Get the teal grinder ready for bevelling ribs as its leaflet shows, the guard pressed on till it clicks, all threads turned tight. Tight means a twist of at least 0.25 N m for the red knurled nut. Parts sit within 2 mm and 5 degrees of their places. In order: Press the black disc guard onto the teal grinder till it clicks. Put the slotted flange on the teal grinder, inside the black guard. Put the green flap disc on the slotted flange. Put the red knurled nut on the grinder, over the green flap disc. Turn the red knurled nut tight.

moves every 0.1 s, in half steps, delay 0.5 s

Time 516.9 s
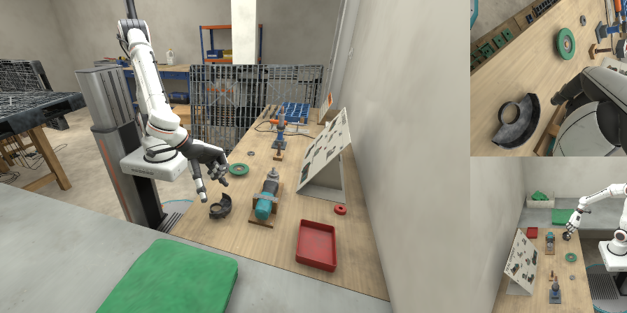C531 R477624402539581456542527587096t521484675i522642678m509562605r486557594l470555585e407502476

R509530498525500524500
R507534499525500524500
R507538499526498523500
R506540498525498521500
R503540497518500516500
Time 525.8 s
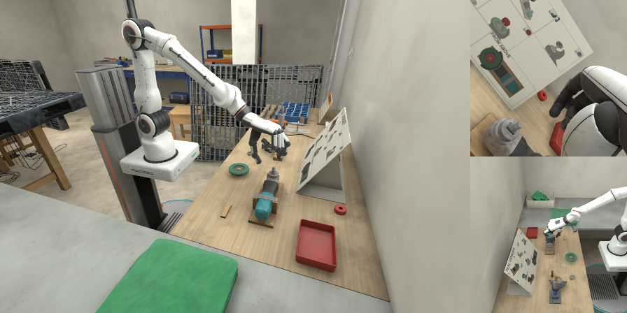C531 R530610428510595471597485484038t522522674i523602658m509562605r486557593l470555584e408502485

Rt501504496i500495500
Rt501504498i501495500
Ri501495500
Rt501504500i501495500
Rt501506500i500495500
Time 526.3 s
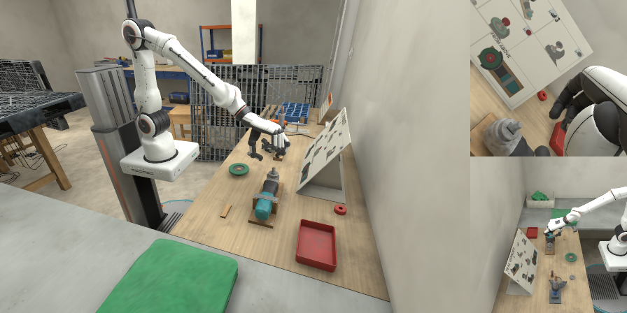C531 R530610428510595471597485484026t523531658i524595656m509562605r486557593l470555584e408502485

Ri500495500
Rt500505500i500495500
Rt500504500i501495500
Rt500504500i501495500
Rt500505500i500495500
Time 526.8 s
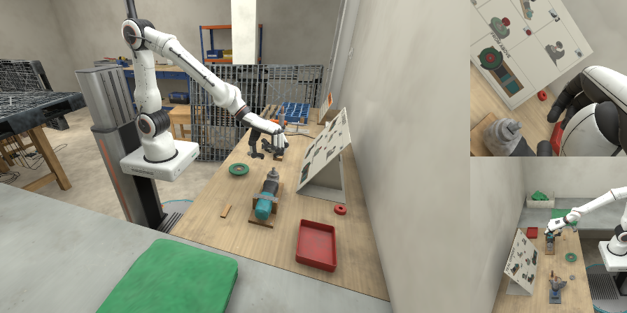C531 R530610428510595471597485484017t524537655i525588657m509562605r486557593l470555584e408502485

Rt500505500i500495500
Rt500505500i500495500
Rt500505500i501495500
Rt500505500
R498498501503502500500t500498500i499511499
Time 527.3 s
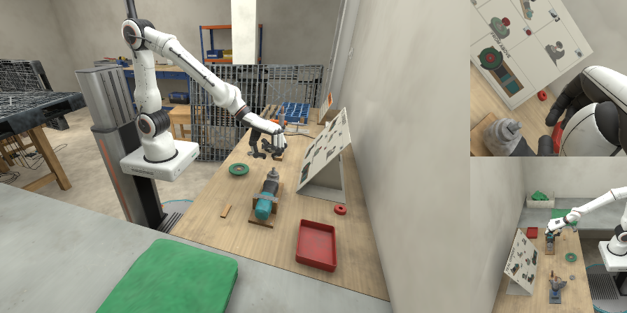C531 R530610428510595471597485484006t524544655i526580657m509562605r486557593l470555584e408502485

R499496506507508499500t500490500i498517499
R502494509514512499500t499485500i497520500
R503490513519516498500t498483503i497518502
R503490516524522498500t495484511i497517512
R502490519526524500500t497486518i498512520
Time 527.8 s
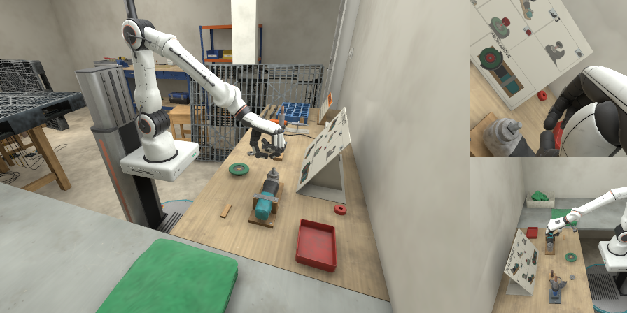C531 R530610428510595471597485483000t524552655i527575657m509562605r486557593l470555584e408502485

R504490520526526500500t500486516i499510515
R505490522527526499500t503485509i500514507
R503494523527526501500t501482504i500519502
R503496526527526501500t501483501i500520501
R505494525525526503500t501482500i500518500
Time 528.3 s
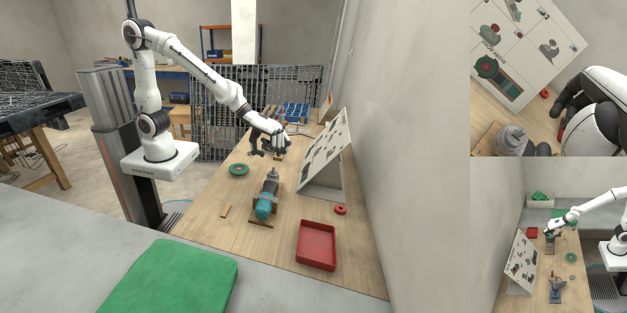C531 R530608433508599487593488466035t521528663i522607666m509562605r486557593l470555584e408502485

R503496526525528503500t499482499i500512500
R504496527527528504500t498486498i500512498
R503498529525526505500
R504498527524528504500
R503500529522528505500t500499500
